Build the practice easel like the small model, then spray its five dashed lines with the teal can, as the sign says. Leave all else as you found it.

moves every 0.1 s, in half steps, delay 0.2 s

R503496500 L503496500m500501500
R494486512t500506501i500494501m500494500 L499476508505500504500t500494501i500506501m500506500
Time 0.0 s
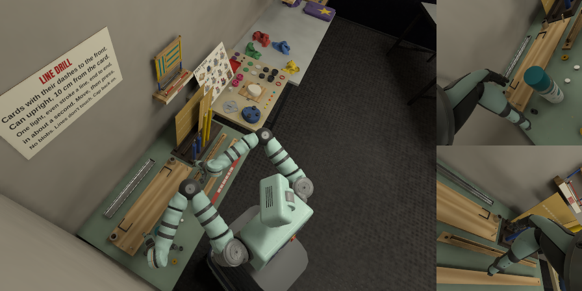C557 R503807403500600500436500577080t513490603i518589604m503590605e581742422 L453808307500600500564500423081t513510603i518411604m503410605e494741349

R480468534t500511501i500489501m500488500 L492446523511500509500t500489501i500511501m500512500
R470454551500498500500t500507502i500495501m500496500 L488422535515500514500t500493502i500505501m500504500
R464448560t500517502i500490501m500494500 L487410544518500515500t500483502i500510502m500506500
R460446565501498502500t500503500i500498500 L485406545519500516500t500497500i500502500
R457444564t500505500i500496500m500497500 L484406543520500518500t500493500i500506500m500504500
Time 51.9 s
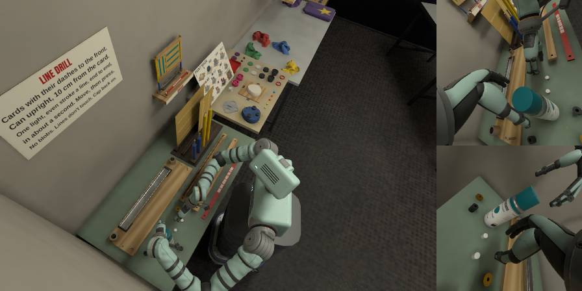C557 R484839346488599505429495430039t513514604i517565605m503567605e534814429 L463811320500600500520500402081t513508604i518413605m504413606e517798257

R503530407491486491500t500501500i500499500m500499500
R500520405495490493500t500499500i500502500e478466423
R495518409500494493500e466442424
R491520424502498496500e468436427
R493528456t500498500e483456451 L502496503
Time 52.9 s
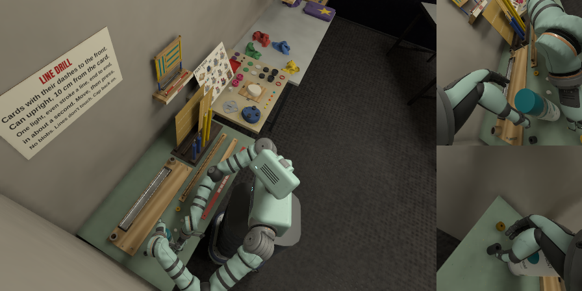C557 R484856312500600500438500422036t513515604i517564605m503564605e526801398 L464809321501600500520500402081t513508604i518413605m504413606e516797257

hold
R502500503
R502512503e499494496
R502524503e497488492
R504528502e496488491
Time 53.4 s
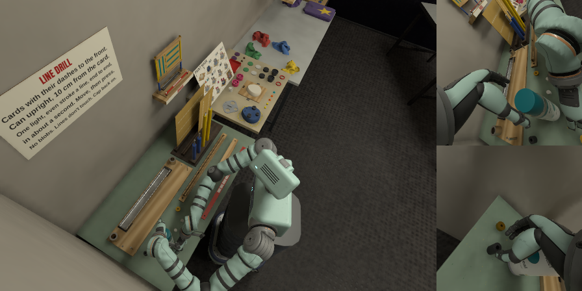C557 R484857312500600500438500422036t513515604i517564605m503564605e526801398 L464809320501600500520500402081t513508604i518413605m504413606e516797257

R504528502e498492490
R502524503e499494488
R502520503e504498488
R503510500e503500490
hold
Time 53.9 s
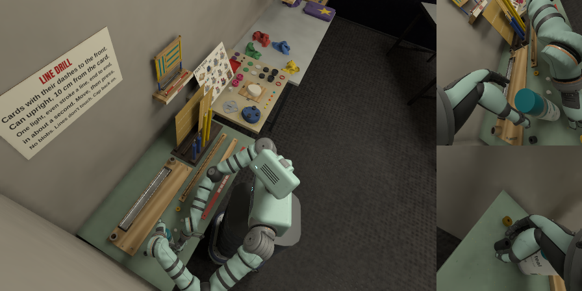C557 R484865313500600500438500422036t513515604i517564605m503564605e525799397 L464809320501600500520500402081t513508604i518413605m504413606e516797257

hold
R502496503t500503500i500498500m500497500
Rt500505500i500496500m500495500
Ri500496500
Rt500504500i500496500m500495500
Rt500504500i500496500m500495500
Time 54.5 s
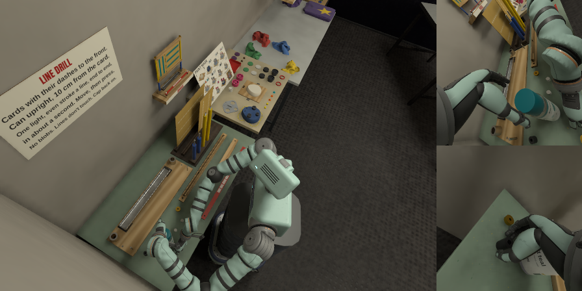C557 R484866313500600500438500422032t513517604i517562605m503562605e526799396 L464809321501600500520500402081t513508604i518413605m504413606e516797257

Ri500496500m500495500
Rt500504500i500496500m500495500
Rt500504500i500496500m500495500
Rt500504500i500496500m500495500
Rt500499500i500496500m500499500
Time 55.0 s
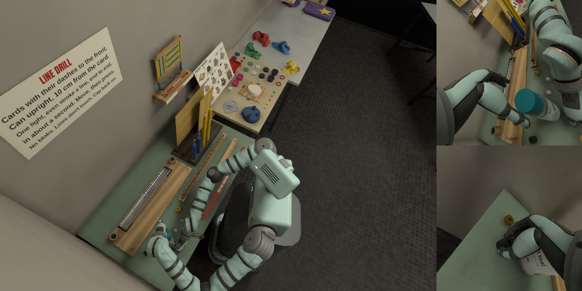C557 R484866313500600500438500422020t513522604i517556605m503554605e526799396 L464809320501600500520500402081t513508604i518413605m504413606e516797257

Rt499500500i500499500m500499500
Rt500507498i500497499m500498499
Rt501514496i500495498m500496498
hold
Ri500494498m500495498
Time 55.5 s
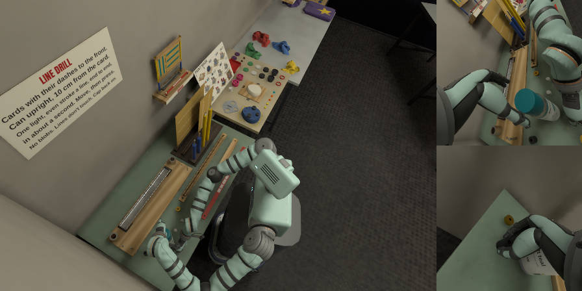C557 R484866312500600500438500422017t513523605i517553605m503552606e526799396 L464809321501600500520500402081t513508604i518413605m504413606e516797257

hold
hold
R502470503e483474504 L484524491498490501500t500493501i500508501m500505500
R502446510e472458519 L465554481498482501500t500487501i500514501m500510500
R506446540502508499500e471470552 L453568474500478500500t500487500i500514500m500511499
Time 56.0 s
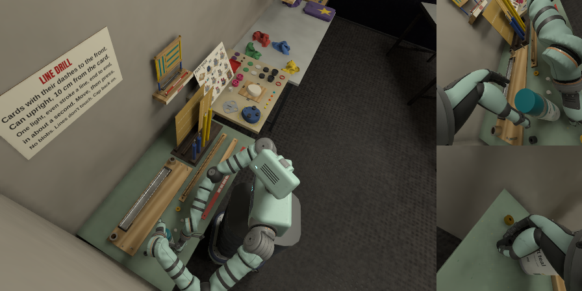C557 R484865313500600500438500422014t513525604i518553605m503552605e526799396 L463809320500600500521500402081t513508604i518413605m504413606e516797257

R509454572500516500500t501513497i500492498m501494498e474484582 L449574472500474500500t500490500i500511500m500511500
R510468595500520500500t501514496i499491497m501493497 L447576473500474503500t500491500i500511500m500512500
R511480607500524500500t501515495 L447576473500474503500t500495500i500505500m500512500
R512486611500526500500e509514601 L449578472498474501500t500496500i500505500m500505500
R511486610502524499500e517514598 L449578472498474504500t500497500i500503500m500505500
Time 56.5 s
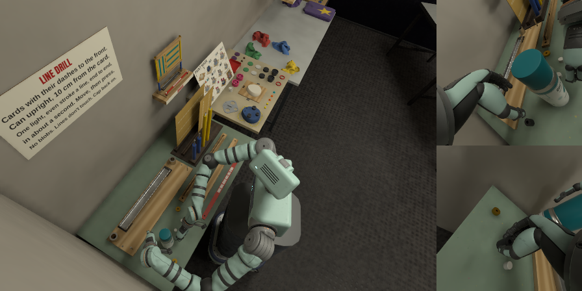C557 R485854329499600500429499430014t513525604i518552605m503552605e519792413 L449830313501600500542500409048t513492605i518432606m504430605e519807262

R510486608502524499500e521506593 L456574475498478504500t500497500
R510488608502526499500e523498589 L467570481498482501500t500496500
R511488602502524499500e526494582 L481560491t500498500i500502500
R509490589502520499500e527492569 L493546497500496503500t500492499i500506499m500503499
R506492554500512500500 L500524500t500498500i500501500m500501500
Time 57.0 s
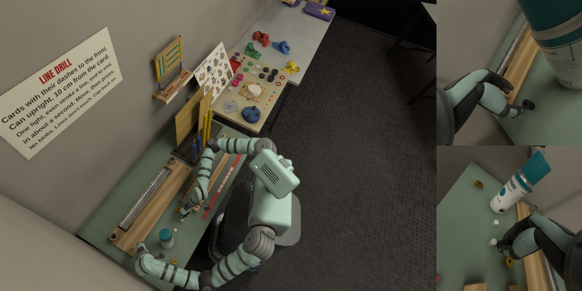C557 R487851358499600500414499449014t513526604i517552605m503552605e523794440 L437851306501600500559499419038t513487605i518437606m504436605e519813269

Li500498500m500499500
Rt501512497i500493498m500494498 Lt500502500
R502498499502500499500t501510497i500495498m500495498 Lm500499500
hold
R501498502
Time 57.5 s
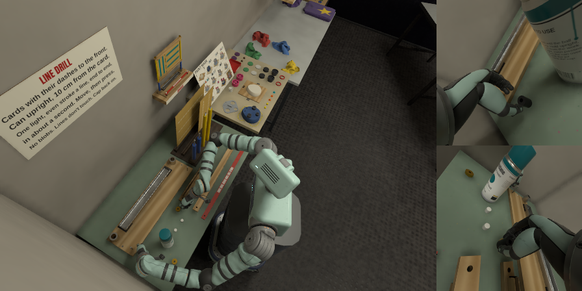C557 R488850368500600500411500455014t513525604i517552605m503552605e527793450 L436856306500600500560500420035t513484605i518437605m504436605e520814272

L504498502
L503510500
L501522502
L501528502
L503528500
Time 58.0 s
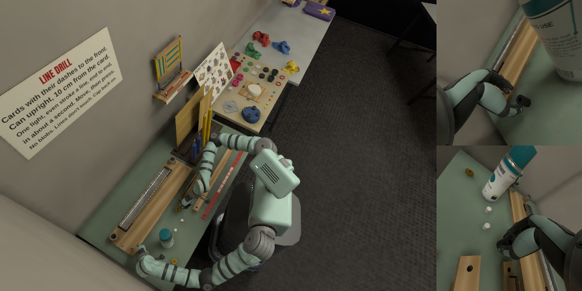C557 R488850368500600500411500455014t514525604i517552605m503552605e527793450 L436858306500600500560500420036t513485605i518436605m504436605e520814272

L503524500
L504520502
L504510502
hold
L501496502
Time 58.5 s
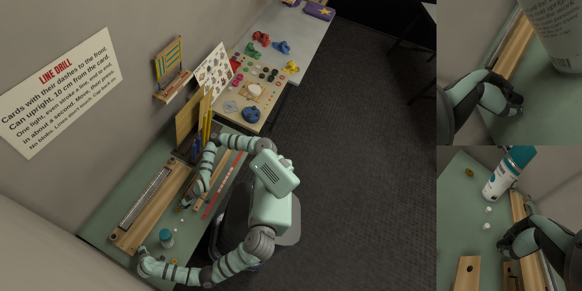C557 R488850368500600500411500455014t514525604i517552605m503552605e527793450 L437866306500600500560500420036t513485605i518436605m504436605e520816274

Lt500497500i500503500m500503500
Lt500494500i500505500m500505500
Rt499510497 L503496500i500505500
Lt500495500i500505500m500505500
Lt500496500i500505500m500505500
Lt500496500i500505500m500505500
Lt500496500i500505500m500505500
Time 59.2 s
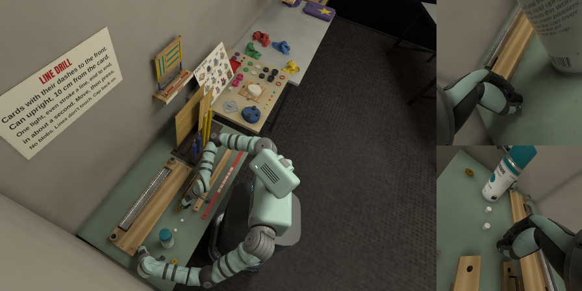C557 R488850368500600500411500455014t513525604i517552605m503552605e527793450 L436866306500600500560500420025t513479605i518441605m504441605e520816275

Lt500496500i500505500m500505500
Lt500501500i500501500m500505500
Lm500503500
Lt500492498i500505498m500501499
Lt501485496i500509497m500502498
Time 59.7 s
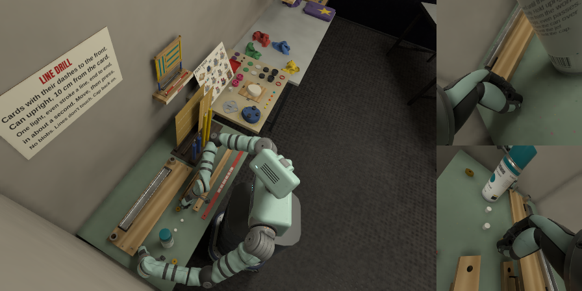C557 R488850368500600500411500455014t513525604i517552604m503552605e527793450 L436866306500600500560500420017t513477605i518446606m504448606e520816275

Lt501488497i500507498m500501499
Lt501488497i499507498m500503499
Li499508498
Lm500504498
hold
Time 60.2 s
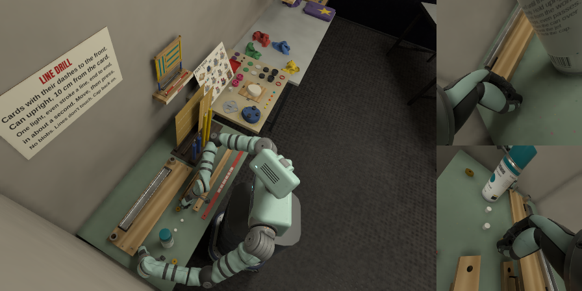C557 R488850368500600500411500455014t513525604i517552604m503552605e527793450 L436866306500600500560500420015t513475604i518447605m504448605e520816275

L503492500
L501476502
L502456503
L508440514502500499500
L510430525503500498500
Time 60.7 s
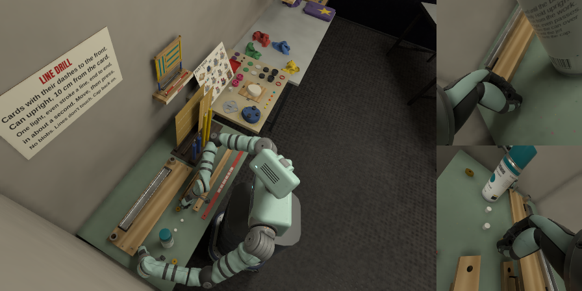C557 R488850368500600500411500455014t513525604i517552604m503552605e527793450 L436863306500600500560500420015t513475604i518448605m504448605e520815273

L514424534t501488496
L515422536502500499500t502486496i499509497
L507422507500494503500t502484495i499510496m500505498
L497424478496492505500i499511496
L491442467498500501500e484476487
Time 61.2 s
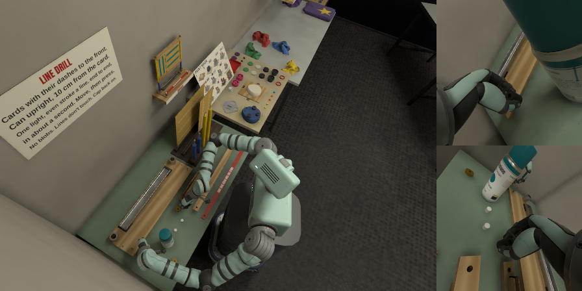C557 R488850368500600500411500455014t513525604i517552604m503552605e527793450 L439844313500600501560501420014t513475604i518448605m504448605e519812269

L488464469500506497500
L491484484500506497500
L498492497
hold
hold
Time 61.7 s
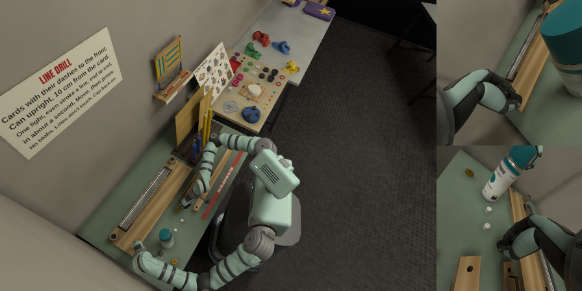C557 R488850367500600500411500455014t513525604i517552604m503552605e527793450 L436833306500600500560500420014t513475604i517448605m503448605e516807267

hold
L503496500
L502498499
L502498499
hold
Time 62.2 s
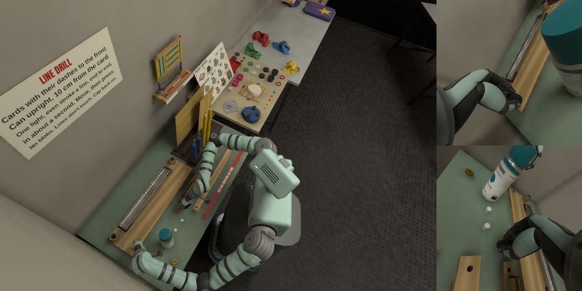C557 R488850368500600500411500455014t513525604i517552604m503552605e527793450 L436833306500600500560500420014t513475604i517448605m503448605e516807267

hold
B498502496
B492508483
B485515466
Rt501510497i500495499m501494497 B478522451
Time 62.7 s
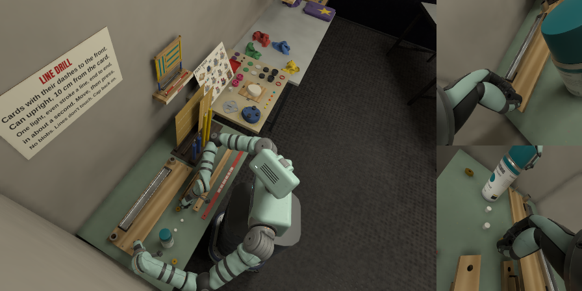C557 R489850368500600500410500456014t513525604i517552604m503552605e528793450 L436834307500600500559500419014t513475604i517448605m503448605e516807266

B474528442
B472530437
B474528439
B477524447
B483518460
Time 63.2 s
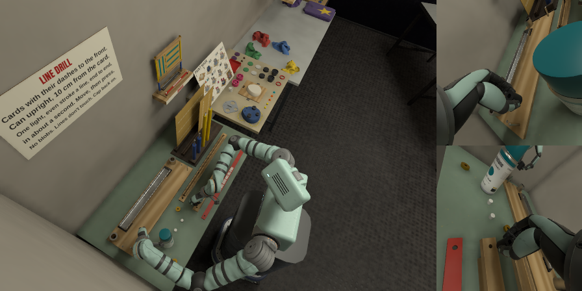C557 R503849372500600501403500475014t513525604i518552605m504552605e555793445 L440833323500600500541500409014t513475604i517448605m503448605e510807267

B490511477
hold
hold
hold
Lt501484495
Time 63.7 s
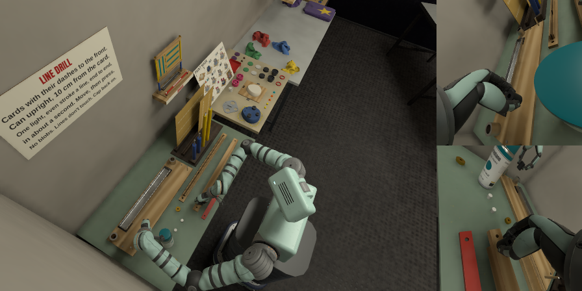C557 R510850373500600501401500485014t513525604i518552605m504552605e573793440 L441833331500600500532500405014t513475604i517448605m503448605e505807269

hold
hold
hold
hold
hold
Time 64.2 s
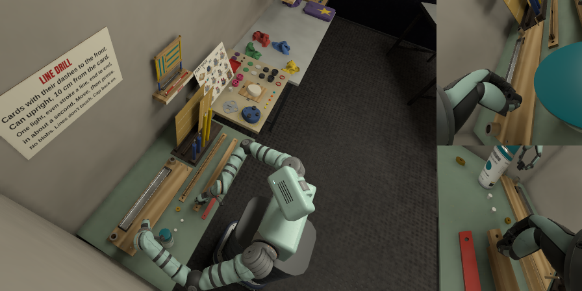C557 R510850373500600501401500485014t513525604i518552605m504552605e572793440 L441833331500600500532500405014t512475604i517448605m503448605e505807269

hold
R489490532500504500500 L488500486500486500500
R475486566500510500500 L473504475500472500500
R470484582500512500500 L468504471500466500500
R466482587498512501500t500511497i500494498 L465506471498466501500
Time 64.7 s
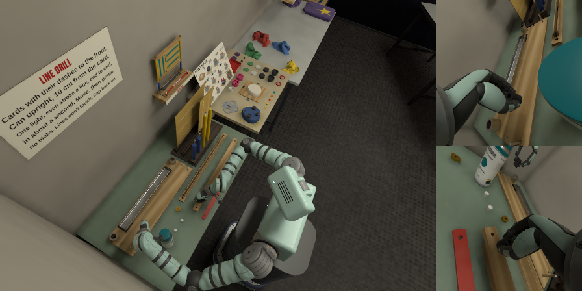C557 R507849379500600501401500487014t513525604i518552605m504552605e573792441 L439834329500600500539500408014t512475604i517448605m503448605e505807268

R465482590498512501500 L464506469500464503500
R467482589501512502500 L465506468501464502500
R466482587501514502500t501513496i499494498m500494498 L465506468500464500500
R466482587500514500500t501515496i499493498 L465504468498464501500
R467482589500512500500t501516495m500493497e500474510 L465504471500464503500
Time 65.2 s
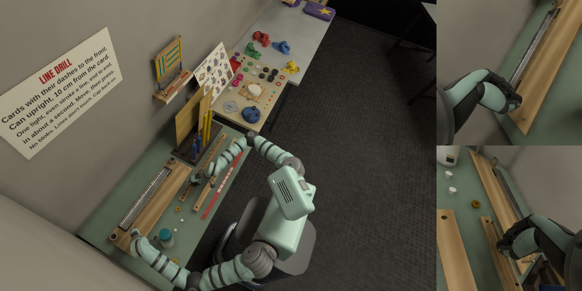C557 R498845402500600500400500499014t513525604i518552605m504552605e578786448 L428837320500600500567500426014t512475604i517448605m503448605e505807267

R466482587501512502500e497476507 L465508471500466503500
R466482587501512502500t501515495i500492497 L473520475498472501500
R467486582500512500500 L481532479500478500500
R478506562500510500500 L490534490500488500500
R488524538501506502500 L499526498
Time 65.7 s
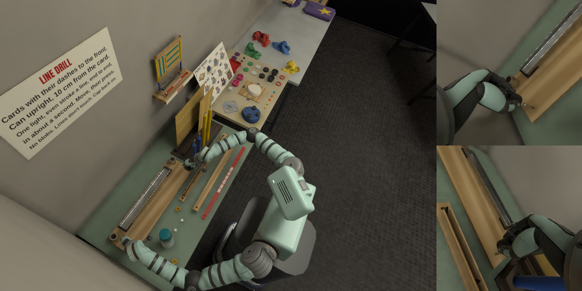C557 R487841427500600500401500511013t514526604i518552605m503552605e579779451 L419841312500600500586500449014t512475604i517448605m503448605e504806268

R495528518 L503512500
R501522504t500512496i499494498
R503510498t500510497i499495499m501494498
hold
hold
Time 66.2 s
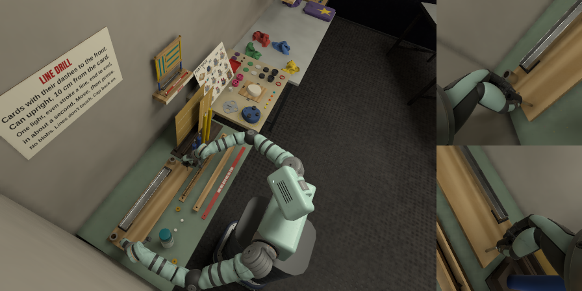C557 R484847434500600500401500515014t513525604i518552605m503552605e577782449 L418847312500600500588500452014t512475604i517448605m503448605e505807270

hold
R502500499 L504498499
R503502498 L506500498504500499500
R503504498 L506502498
R504506499 L504504499503500500500
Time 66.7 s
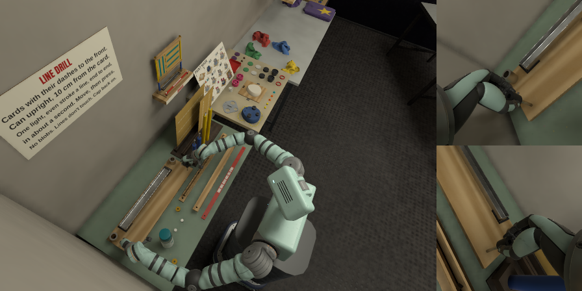C557 R484848434500600500401500515014t513525604i517552605m504552605e577783449 L418847312500600500588500452014t512475604i517448605m503448605e505807270

R504506499 L503506500
R503506500 L503506500
R503506500 L503504500
R502506499 L503504500
L503504500
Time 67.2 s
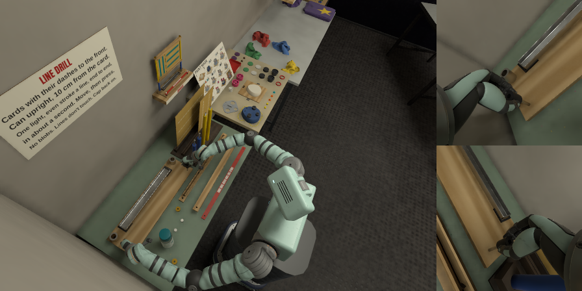C557 R485850434500600500401500515014t513525604i517552605m504552605e577784448 L418849311500600502588501452014t512475604i517448605m503448605e506808269

R503498498
hold
hold
hold
R503512500 L503510500
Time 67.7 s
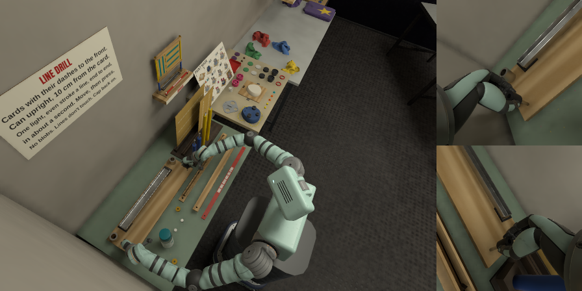C557 R485851434500600500401500515014t513525604i517552605m504552605e577785448 L418851311500600502588501452014t512475604i517448605m503448605e506809270

R503528500 L503526500
R503536500 L503534500
R502536499 L503534500
R503530498 L504528499
R504522499500500500500t500508498i500496499m500496498 L504520499t501488497i500508498m500503499
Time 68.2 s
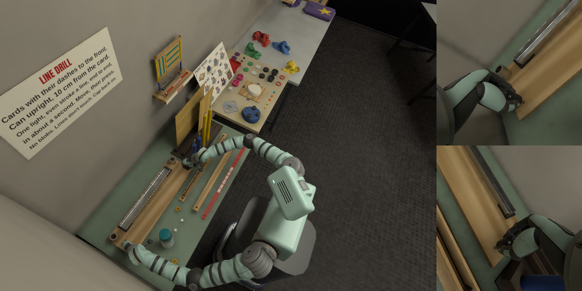C557 R484858434500600500401500515014t513525604i517552605m504552605e576788446 L418857312500600502588501452014t512475604i517448605m503448605e506810271

R504512499t500503500i500499500m500499500 L504510499t500496499i500503499m500501500
Rt500499500i500501500m500501500 Lt500501500i500499500m500499500
Rt500499500i500502500m500502500 Lt500502500
Rt500498500i500502500m500502500 Lt500502500i500499500m500499500
Rt500498500i500503500m500502500 Lt500503500i500498500m500498500
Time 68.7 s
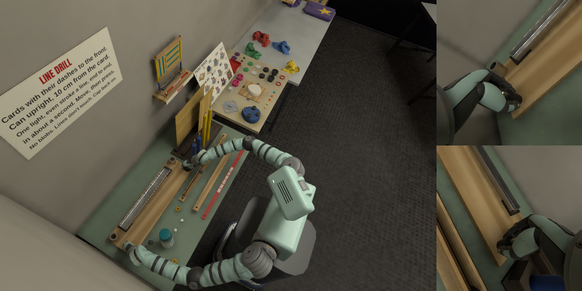C557 R485862434500600500401500515017t513524605i517553605m504553606e576791444 L418862311500600502588501452017t512476604i518446606m503446605e507811272

Rt500495500i500506500m500507500 Lt501505500i500494500m500494500
R502496499t500492500i500509500m500510500 Lt501508500i500490500m500490500
Rt500494500m500508500 Li500492500m500492500
Rt500496500
hold
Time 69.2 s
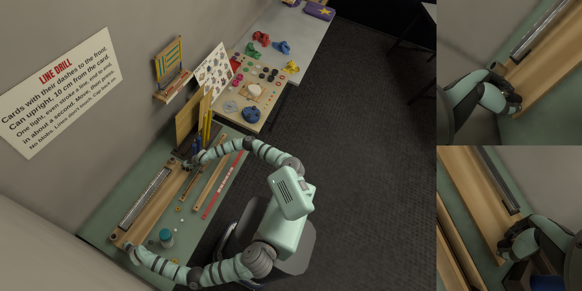C557 R485862434500600500401500515030t513518605i517561605m504561606e576791444 L419862311500600502588501452030t512482604i518439606m503439605e507811272

hold
R503492500 L503492500
R503470500 L503470500
R506444501t500498500i500502500m500502500 L503442500t500502500i500498500m500498500
R518432505500502500500t500492500i500508500m500508500e514458527 L506426505t500508500i500492500m500492500
R537434511500504500500t500487500i500513500m500513500 L510416515t500513500i500487500m500487500
